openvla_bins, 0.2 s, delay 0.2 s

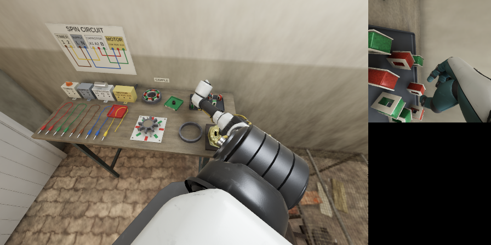R 164 -199 939, 61 21 77, -45 -70 55, 20, tips 15 22 124, 16 71 125, 7 44 74, -10 40 66, -21 39 59. Base. Head -49 52. Camera 685, 0 -61 -79

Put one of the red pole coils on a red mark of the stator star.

143 129 127 118 111 142 52 128 128 128 128 128 128 128 128 128 128 128 128 128 128 128 128 128 128 128 128
